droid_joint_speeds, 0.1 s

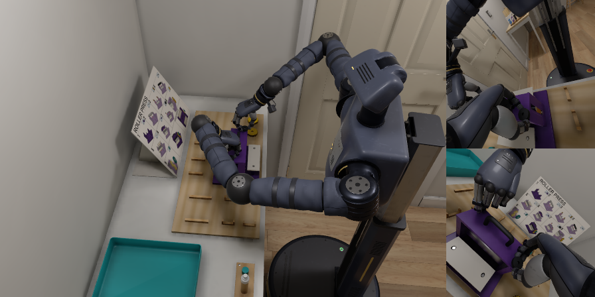R joints 83 76 -98 130 51 -53 50, 454 -262 965, -1 0 -100, 96 28 -1, 19, tips 15 29 125, 24 64 126, 6 63 125, -10 43 56, -22 41 51. L joints 77 0 -81 58 111 -91 -91, 482 -87 966, 0 0 -100, 85 53 0, 12, tips 16 -28 124, 15 -66 125, 6 -45 63, -10 -43 56, -22 -41 51. Torso joints 735. Base. Camera 293 947 2147, 14 -67 -73, -98 -20 0

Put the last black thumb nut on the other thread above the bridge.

[-0.08, -0.19, 0.06, 0.13, -0.39, -0.62, 0.95, 0.94, -0.015, -0.076, 0.020, 0.009, 0.055, 0.015, 0.000, 0.030, 0.010, 0.000, 0.000, 0.000, 0.000, 0.000, 0.000, -0.05, 0.25, 0.08, 0.39, -0.04, 0.35, 0.60, 0.84, -0.003, 0.016, 0.002, -0.001, -0.011, 0.002, 0.000, 0.000, 0.000, 0.000, 0.000, 0.000, 0.000, 0.000, 0.000, 0.001, 0.000, 0.000, 0.00]
